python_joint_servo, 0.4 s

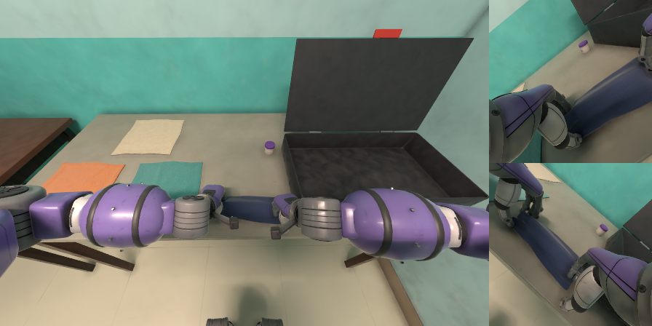R joints 77 52 -90 134 23 -78 78, 359 -111 21, -13 -2 -99, 98 17 -13, 40, tips 15 20 125, 21 75 125, 4 74 125, -12 75 122. L joints 81 43 -97 128 13 -82 91, 403 83 17, 3 0 -100, -100 5 -3, 39, tips 15 -20 125, 21 -74 125, 4 -73 125, -12 -68 122. Torso joints 438. Base. Head 0 49. Camera 161 0 519, 66 0 -75, 0 -100 0
right.servo_j([1.337, 0.906, -1.566, 2.344, 0.400, -1.365, 1.364])
right.gripper.move(0.040)
right.move_thumb(0.015, 0.020, 0.125)
right.move_index(0.021, 0.075, 0.125)
right.move_middle(0.004, 0.074, 0.125)
right.move_ring(-0.012, 0.075, 0.122)
left.servo_j([1.422, 0.758, -1.690, 2.238, 0.227, -1.430, 1.594])
left.gripper.move(0.039)
left.move_thumb(0.015, -0.020, 0.125)
left.move_index(0.021, -0.074, 0.125)
left.move_middle(0.004, -0.073, 0.125)
left.move_ring(-0.012, -0.068, 0.122)
torso.move(0.438)
base.move(0.000, 0.000, 0.000)
head.move(0.001, 0.852)

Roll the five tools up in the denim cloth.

right.servo_j([1.306, 0.919, -1.579, 2.386, 0.364, -1.391, 1.385])
right.move_index(0.022, 0.075, 0.126)
right.move_middle(0.004, 0.074, 0.126)
left.move_thumb(0.015, -0.020, 0.124)
